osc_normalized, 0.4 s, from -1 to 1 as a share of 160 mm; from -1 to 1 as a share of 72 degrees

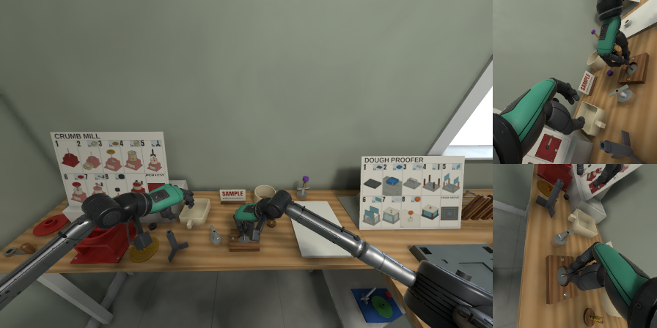R 483 -1 68, 5 -1 -100, 53 85 1, 0, tips 15 39 124, 24 49 125, 6 53 125, -10 41 63, -22 39 58. L 488 203 179, 39 -2 -92, -66 69 -29, 36, tips 15 -21 124, 24 -72 125, 7 -72 125, -10 -40 66, -21 -39 59. Base. Camera 115 -1 595, 84 -1 -54, -1 -100 0

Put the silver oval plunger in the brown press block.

[-0.002, 0.003, -0.020, 0.000, 0.000, 0.000, 0.57, -0.001, -0.086, 0.004, 0.010, 0.100, 0.008, 0.002, 0.089, 0.004, 0.000, -0.001, 0.010, 0.005, 0.000, 0.010, 0.000, 0.000, 0.000, 0.000, 0.000, 0.000, 0.25, 0.000, 0.000, 0.000, 0.000, 0.000, 0.000, 0.000, 0.000, 0.000, 0.000, 0.000, 0.000, 0.000, 0.000, 0.000, 0.000, 0.000, 0.000]
